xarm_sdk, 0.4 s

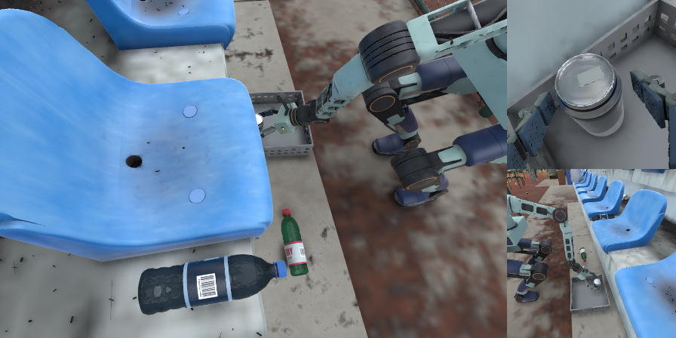R 575 -208 181, 66 -39 -64, -51 -86 0, 94. Camera 712 409 1049, -10 -44 -89, -99 16 3
arm.set_servo_cartesian([574.6, -207.7, 181.0, -179.9, -49.9, -30.9])
arm.set_gripper_position(577)

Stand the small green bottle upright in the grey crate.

arm.set_servo_cartesian([541.0, -173.3, 224.7, -176.1, -41.9, -36.0])
